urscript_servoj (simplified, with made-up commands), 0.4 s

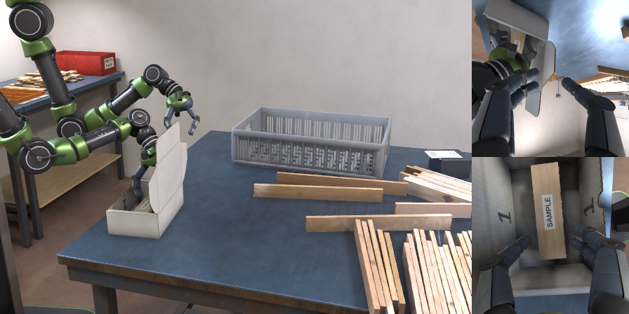R joints -46 19 81 -46 -90 -142, 494 34 64, -5 -44 -90, -99 11 0, 58, tips 0 -38 145, 12 38 146, -12 37 146. L joints 13 8 118 31 -77 -152, 574 178 227, 20 -68 -70, 96 28 0, 35, tips 0 27 145, 12 -25 147, -12 -26 146. Torso joints 639. Base. Camera 909 -1401 717, -9 94 -34, 100 10 -1
right: servoj([-0.7963, 0.3366, 1.4210, -0.7968, -1.5683, -2.4858])
right: rq_move(137)
right: set_thumb([0.000, -0.038, 0.145])
right: set_index([0.012, 0.038, 0.146])
right: set_middle([-0.012, 0.037, 0.146])
left: servoj([0.2294, 0.1413, 2.0598, 0.5465, -1.3428, -2.6602])
left: rq_move(184)
left: set_thumb([0.000, 0.027, 0.145])
left: set_index([0.012, -0.025, 0.147])
left: set_middle([-0.012, -0.026, 0.146])
set_torso([0.639])
set_base([0.000, 0.000, 0.0000])

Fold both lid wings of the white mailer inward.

right: servoj([-0.6634, 0.2290, 1.8813, -0.5480, -1.6391, -2.5641])
right: set_thumb([0.000, -0.038, 0.146])
right: set_index([0.012, 0.037, 0.146])
left: servoj([0.2283, 0.1411, 2.0604, 0.5453, -1.3426, -2.6596])
left: rq_move(183)
left: set_index([0.012, -0.026, 0.147])
left: set_middle([-0.012, -0.026, 0.147])
set_base([0.000, 0.000, -0.0002])
